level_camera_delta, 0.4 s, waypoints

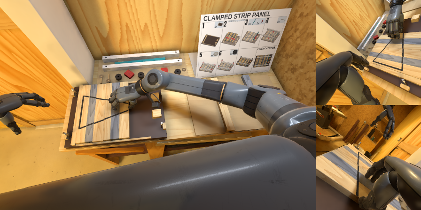R -157 609 301, -30 95 -4, -95 -31 -11, 47, tips 17 15 123, 26 79 125, 6 78 125, -15 78 121. L -443 487 201, 0 100 1, -44 1 -90, 96, tips 17 13 122, 29 -106 123, 6 -107 125, -18 -107 121. Base. Head -12 63. Camera 675, 0 89 45, 100 0 0

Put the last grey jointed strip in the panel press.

R575468506503513478494t500505500i500497500m500498500r500498500 L500500500500500500500 B500500500 E499499
